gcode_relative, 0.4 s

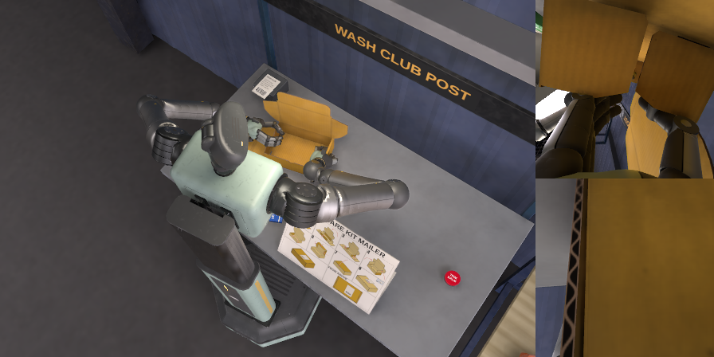R 497 -109 38, 70 9 -71, -8 100 5, 6, tips 0 -16 146, 23 7 143, 0 7 142, -23 8 142. L 460 96 86, 8 -97 -24, 97 13 -19, 23, tips 0 29 141, 23 -7 146, 0 -11 146, -23 -11 147. Base. Camera -398 -545 1864, 34 30 -89, 48 -87 -11

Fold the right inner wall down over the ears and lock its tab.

T1 G91 G1 X-0.7 Y-0.3 Z0.5 A0.0 B0.0 C0.0 S0.0
T2 G91 G1 X0.0 Y0.0 Z0.0 A0.0 B0.0 C0.0 S56.1
T2 M100 (thumb) 0.0 37.1 0.4
